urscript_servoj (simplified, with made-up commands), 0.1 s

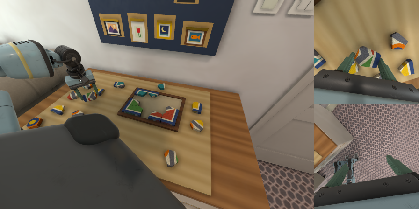R joints 39 122 11 108 126 -96 21, 376 -446 333, 0 0 -100, 0 -100 0, 110. L joints 104 108 -84 102 -87 77 -111, 303 641 62, 1 0 -100, -97 25 -1, 66. Torso joints 335. Base. Head 43 46. Camera 196 55 477, 51 48 -71, 68 -73 0
right: servoj([0.6763, 2.1233, 0.2007, 1.8777, 2.1965, -1.6834, 0.3674])
right: rq_move(0)
left: servoj([1.8076, 1.8886, -1.4632, 1.7805, -1.5172, 1.3442, -1.9290])
left: rq_move(102)
set_torso([0.335])
set_base([0.000, 0.000, 0.0000])
set_head([0.7490, 0.7958])

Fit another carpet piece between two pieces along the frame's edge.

right: servoj([0.6755, 2.1233, 0.2008, 1.8772, 2.1966, -1.6831, 0.3670])
left: servoj([1.7835, 1.8290, -1.4117, 1.8907, -1.5464, 1.3685, -1.6350])
left: rq_move(106)
set_base([0.000, 0.000, 0.0001])
